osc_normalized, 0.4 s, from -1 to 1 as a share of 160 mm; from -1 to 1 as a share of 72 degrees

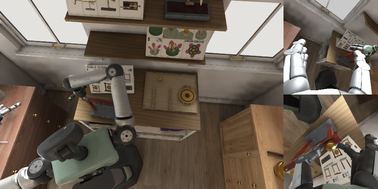R 493 -46 319, 1 0 -100, 90 44 1, 35, tips 0 -27 144, 23 91 138, 0 26 146, -23 89 139. L 522 364 505, 64 -51 -58, -31 -85 42, 126, tips 0 76 145, 23 -74 147, 0 -74 147, -23 -74 147. Base. Camera -118 -252 1479, 36 -16 -92, -41 -91 0

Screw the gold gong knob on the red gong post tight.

[0.003, -0.002, 0.002, 0.000, 0.001, 0.088, 0.41, 0.000, 0.000, 0.000, 0.000, 0.049, -0.038, 0.000, 0.000, 0.000, 0.000, 0.048, -0.040, 0.000, 0.000, 0.000, 0.000, 0.000, 0.000, -1.00, 0.000, 0.000, 0.000, 0.000, 0.000, 0.000, 0.000, 0.000, 0.000, 0.000, 0.000, 0.000, 0.000, 0.000, 0.000]
